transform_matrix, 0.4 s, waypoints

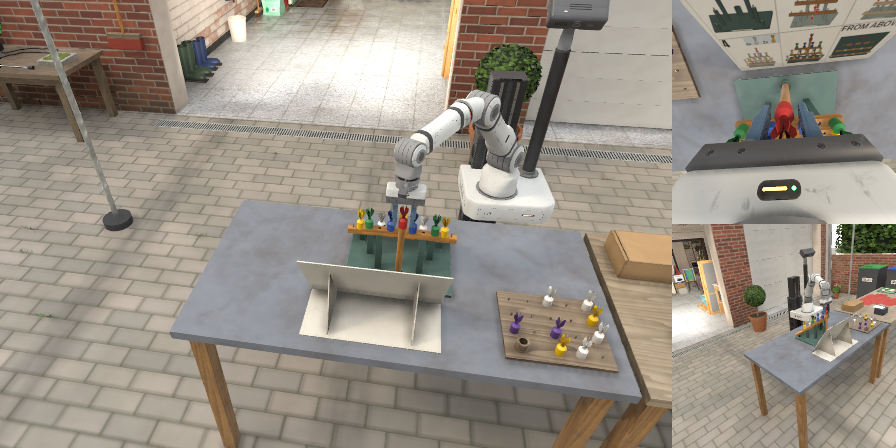R 606 -397 272, 11 0 -99, -6 -100 0, 39. Base. Camera 1704 -461 1126, -78 -10 -62, -12 99 -1
matrix: 0.992 -0.060 0.114 0.606 -0.060 -0.998 -0.004 -0.397 0.114 -0.003 -0.993 0.272; gripper: 0.039
base: 0.000 0.000 0.000

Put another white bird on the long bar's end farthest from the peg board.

matrix: 0.992 -0.060 0.113 0.605 -0.061 -0.998 -0.002 -0.397 0.113 -0.005 -0.994 0.278; gripper: 0.042
